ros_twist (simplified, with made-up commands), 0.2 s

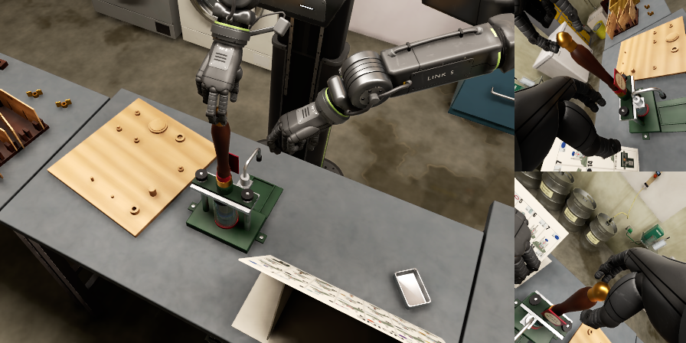R 475 47 397, 0 0 -100, 100 9 0, 47, tips 12 10 104, 20 68 105, 5 70 105, -8 34 55, -18 33 50. L 439 170 321, 0 -1 -100, -50 87 -1, 50, tips 12 -8 104, 20 -70 106, 5 -71 105, -8 -34 56, -18 -33 50. Base. Camera 964 340 985, -53 -25 -81, -45 89 2

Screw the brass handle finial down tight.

right_twist: {linear: {x: 0.034, y: -0.040, z: 0.068}, angular: {x: 0.00, y: 0.00, z: 0.00}}
right_gripper: {position: 0.045}
right_thumb: {thumb_x: 0.000, thumb_y: 0.000, thumb_z: 0.000}
right_index: {index_x: 0.000, index_y: 0.000, index_z: 0.000}
right_middle: {middle_x: 0.000, middle_y: 0.000, middle_z: 0.000}
right_ring: {ring_x: 0.000, ring_y: 0.000, ring_z: 0.000}
right_little: {little_x: 0.000, little_y: 0.000, little_z: 0.000}
left_twist: {linear: {x: -0.002, y: 0.000, z: 0.001}, angular: {x: 0.00, y: 0.00, z: 0.00}}
left_gripper: {position: 0.050}
left_thumb: {thumb_x: 0.000, thumb_y: 0.000, thumb_z: 0.000}
left_index: {index_x: 0.000, index_y: 0.000, index_z: 0.000}
left_middle: {middle_x: 0.000, middle_y: 0.000, middle_z: 0.000}
left_ring: {ring_x: 0.000, ring_y: 0.000, ring_z: 0.000}
left_little: {little_x: 0.000, little_y: 0.000, little_z: 0.000}
cmd_vel: {linear: {x: 0.000, y: 0.000}, angular: {z: 0.00}}
